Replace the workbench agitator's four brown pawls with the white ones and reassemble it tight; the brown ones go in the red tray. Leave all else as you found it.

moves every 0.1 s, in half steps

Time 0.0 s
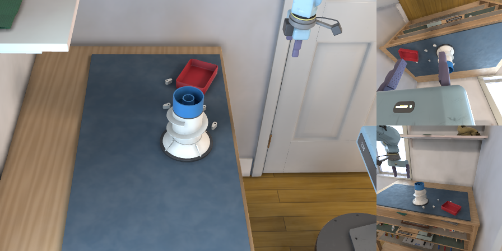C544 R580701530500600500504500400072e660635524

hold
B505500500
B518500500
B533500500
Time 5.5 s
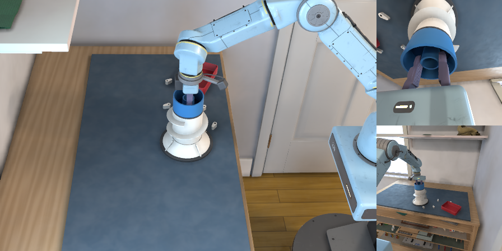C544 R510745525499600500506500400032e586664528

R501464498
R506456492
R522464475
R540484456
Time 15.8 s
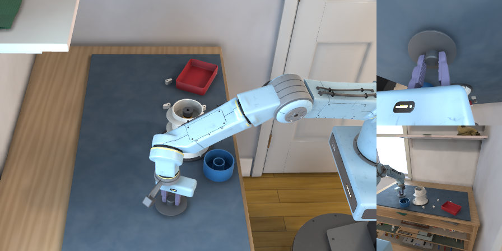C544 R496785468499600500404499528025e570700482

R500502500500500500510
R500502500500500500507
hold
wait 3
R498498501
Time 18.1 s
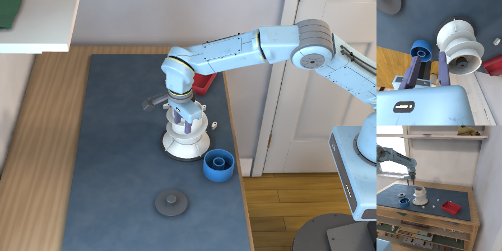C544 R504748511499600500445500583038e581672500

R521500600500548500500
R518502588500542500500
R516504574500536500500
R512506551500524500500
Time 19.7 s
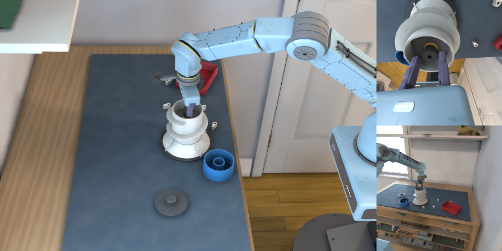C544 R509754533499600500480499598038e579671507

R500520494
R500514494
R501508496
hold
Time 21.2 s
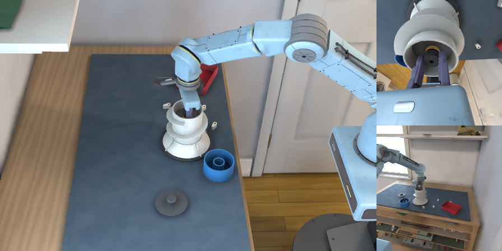C544 R509757532499600500480500598027e579673506

R498508499500478500500
R495510497500452500500
R493510496500420500500
R490510492499396498500
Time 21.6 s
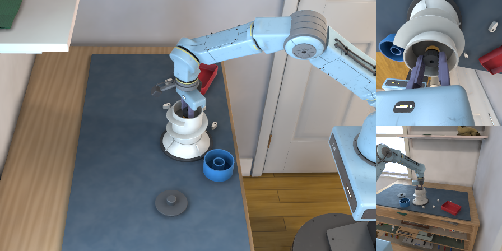C544 R507757532499600500440499580027e579672509

R491508490499384498500
R493508489499382498500e501498541
R497508488500384500500
R499506488500382500500
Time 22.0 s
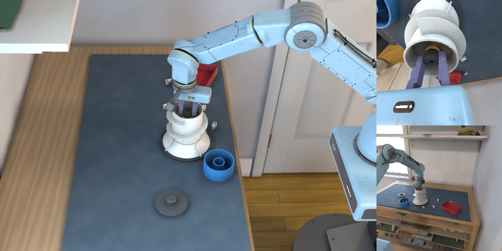C544 R506757529499600500400499507027e579671517

R503504487499380498500
R505504488500382500500
R508502490500382500500
R508502492502382499500
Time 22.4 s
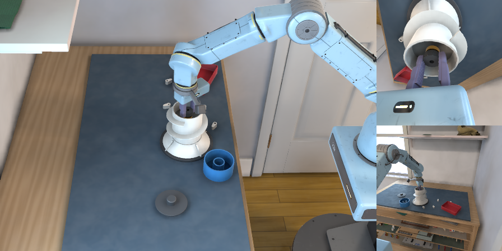C544 R507757526499600500431499428027e580670523

R511500493502382499500
R512500497500382500500
R512500499500384500500
R513500503502384499500
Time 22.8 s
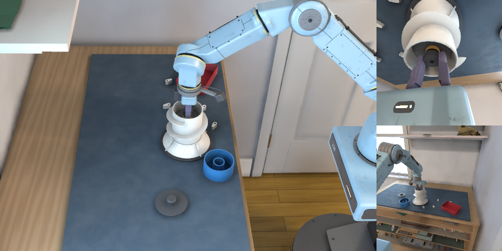C544 R510757526500600500511500401027e582668530

R512500505502388499500
R510500508500388500500
R509500510500388500500e507504540
R507500511500390500500e505506540
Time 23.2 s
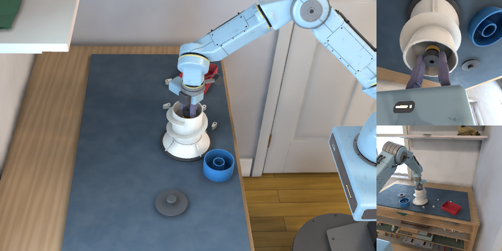C544 R512757527500600500581500441027e584668537

R503500512500392500500e504508538
R501500512500392500500
R499500513500394500500
R497500511500396500500
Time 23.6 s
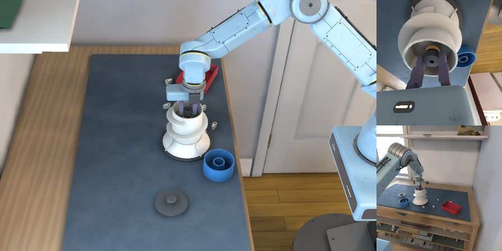C544 R513757530500600500599500517027e584670545

R495500512500398500500
R492500510500398500500
R492500508500402500500
R493500506500420500500
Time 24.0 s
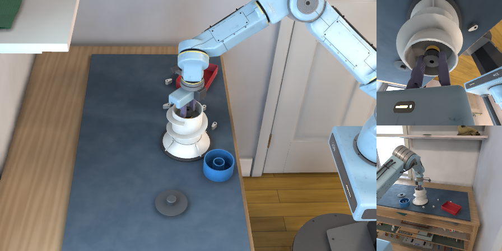C544 R512757532500600501562500579027e584673550

R495500503500440500500
R497500503500468500500
hold
R500500500
hold
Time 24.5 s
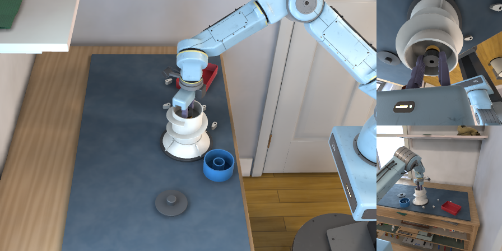C544 R511757532500600501545499589027e584675552

R500500500500500500511
hold
hold
hold
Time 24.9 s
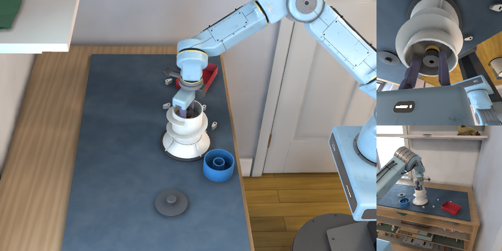C544 R511757532500600501545499589038e584675552

R502500499500506500500
R504502501500528500500
R509502502500554500500
R512500497500578500500e508478475
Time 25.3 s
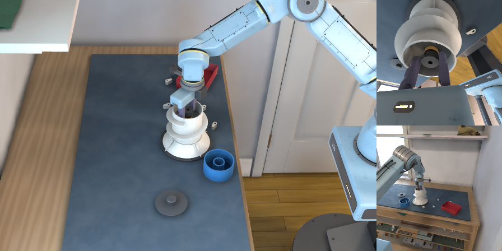C544 R512757533500600501568500574038e584673551

R512500491500596500500e507474465
R508498485501604502500
R505500486501604502500
R502500483500606500500
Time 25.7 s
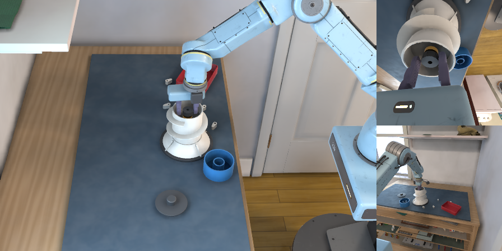C544 R514757530499600501600501506038e585669543

R499500482500606500500
R496500485500608500500
R494500485500608500500
R490500486500608500500
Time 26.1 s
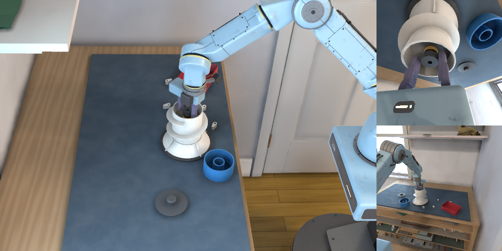C544 R513757526500600500573500431038e584667535

R487500489500610500500
R483500492500612500500
R482500495500618500500
R483500498500620500500
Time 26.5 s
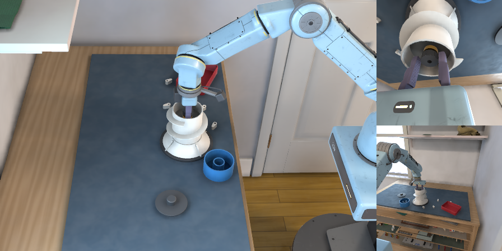C544 R509756525499600500496500400038e582668526

R482500503500620500500e488512470
R481500507500620500500e487514475
R484500510500620500500
R489500513500620500500
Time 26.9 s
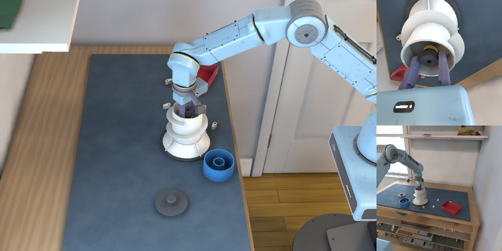C544 R506756526499600500419500441038e580670520

R492502517500618500500
R495500518500618500500
R499500519500618500500
R503500518500620500500
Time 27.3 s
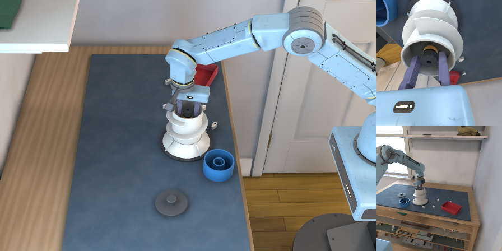C544 R505757530499600500403499526038e578672513

R509500516500620500500
R512500513500620500500
R514500513500618500500
R515500510500620500500
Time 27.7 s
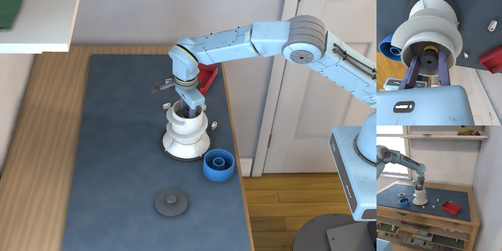C544 R508757533500600500460500592038e578674506

R518500505500620500500
R518502499500614500500
R513500494501596502500
R506500492500570500461e501506475
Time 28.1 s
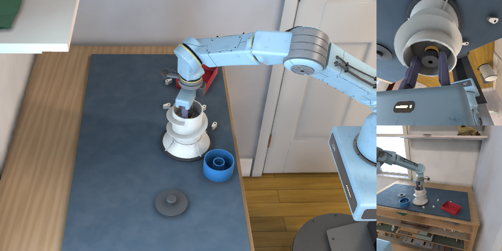C544 R511756533499600500535500594038e578676497

R502500493500536500500
R501502498500512500500
hold
hold
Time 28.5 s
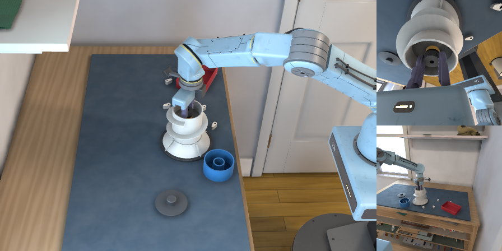C544 R511757532500600500545500589027e578676496

hold
hold
hold
R498500501500474500500
R494500502500444500500
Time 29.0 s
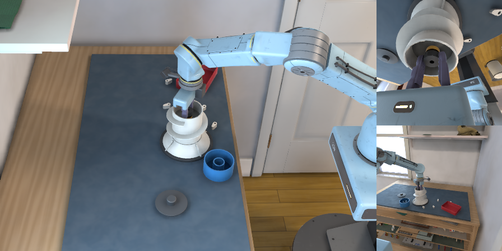C544 R510757532500600500534500594027e578676496

R492500500500414500500
R489500499500392500500
R489500497500382500500
R488500495500380500500
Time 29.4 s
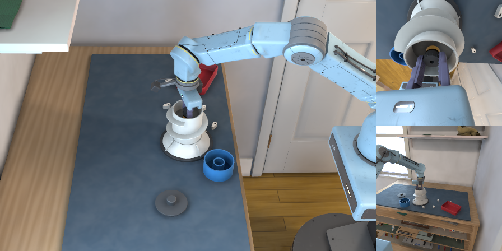C544 R508756532500600500457500590027e578673504

R490500492500380500500
R491500490500378500500
R495500489500380500500
R497500488500380500500
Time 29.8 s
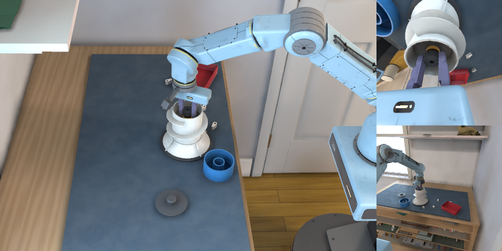C544 R506756529500600500403500523027e578672512

R501498487500382500500
R503498489500382500500
R506498490500380500500
R508498492500380500500
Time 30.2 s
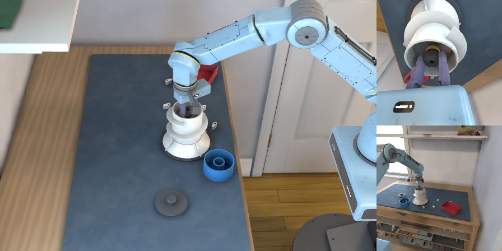C544 R507756527500600500421500439027e580670518

R509498494500380500500
R511498495500380500500
R512498499500380500500
R511498501500382500500
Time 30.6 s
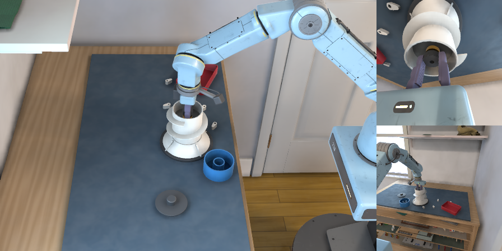C544 R510756526500600500498500400027e582668525

R511498503500382500500
R510498506500384500500
R508498508500386500500e508500544
R507496511500386500500e508504544
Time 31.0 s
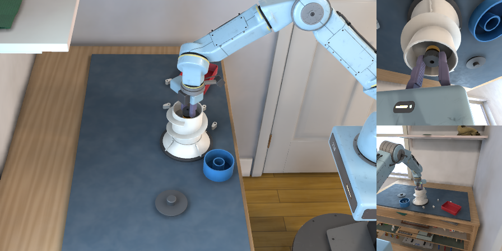C544 R512756527500600500574500433027e584667533

R505496511500386500500e507506540
R503496512500390500500
R499496511500394500500
R497496511500394500500
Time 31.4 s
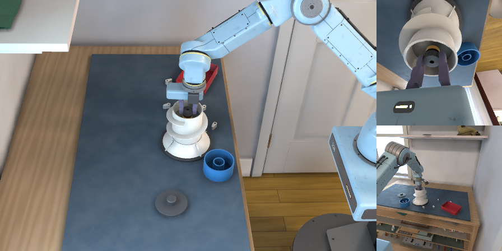C544 R513756530500600500600500508027e585669542

R497496511500394500500
R494496510500394500500
R492496508500400500500
R493496506500416500500
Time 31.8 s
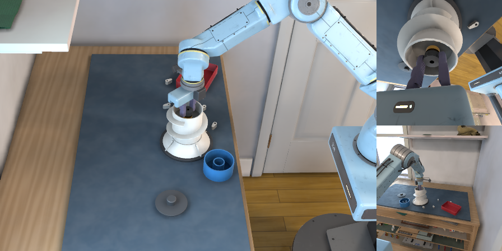C544 R512756532499600501567500574027e584672548

R495496503500436500500
R496496501500464500500
hold
R500496500500498500500
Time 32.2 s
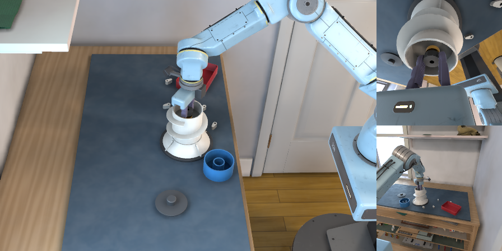C544 R511756532499600501549500587027e584673549

hold
hold
R502496499500500500511
hold
hold
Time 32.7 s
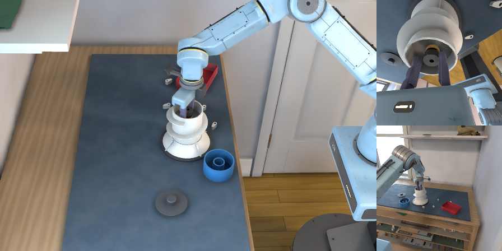C544 R511756532499600501548500588038e584673549

hold
R500500500500504500500
R504504501500526500500
R511506501500550500500
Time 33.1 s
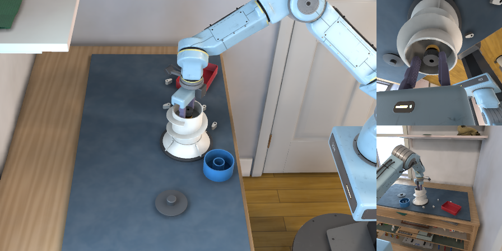C544 R511756532499600501555500583038e584673549

R512504497500574500500
R510500491500592500500
R508500485500600500500e502486477
R505500486500602500500
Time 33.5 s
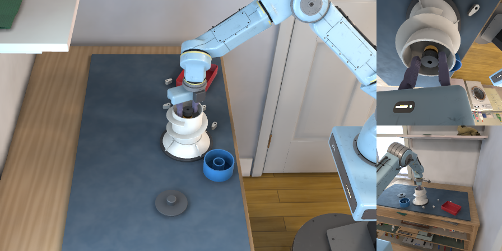C544 R514756531500600501594500534038e585670545

R502500485500606500500
R499500482500608500500
R497498482500608500500
R492500486500608500500
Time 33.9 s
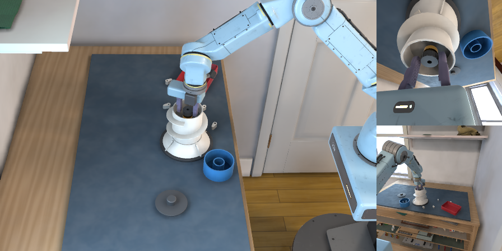C544 R514756527500600500590500457038e585667537

R488500487500610500500
R487500489500610500500
R485500492502612499500
R484500494502616499500
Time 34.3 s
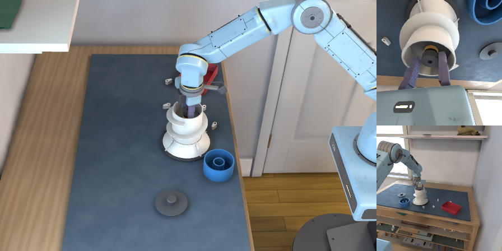C544 R511756525500600500529500404038e583667529

R481500499500618500500
R483500505500620500500
R483500507500620500500
R484500509500620500500e489512476
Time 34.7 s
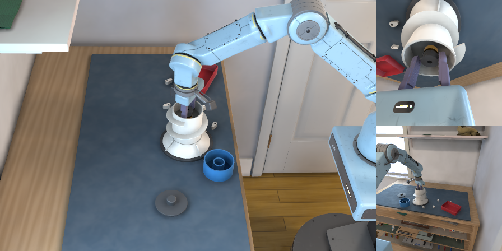C544 R507756525500600500444500417038e580670521

R487500514500620500500
R491502519500620500500
R496500516500620500500
R498500517500620500500
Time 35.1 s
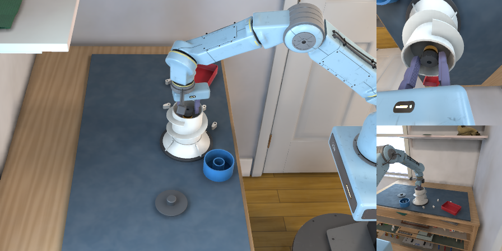C544 R505756529500600500400500492038e578672515

R503500518500620500500
R507500519500620500500
R510500516500618500500
R514500513500620500500
